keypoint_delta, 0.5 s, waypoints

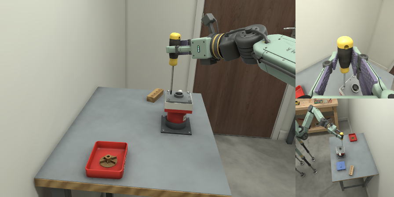R 95 173 732, -63 24 74, 76 -1 65, 32. Base. Camera 473, 2 43 90, 100 -4 0

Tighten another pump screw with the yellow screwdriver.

R501500501516499511465499472 B500500500
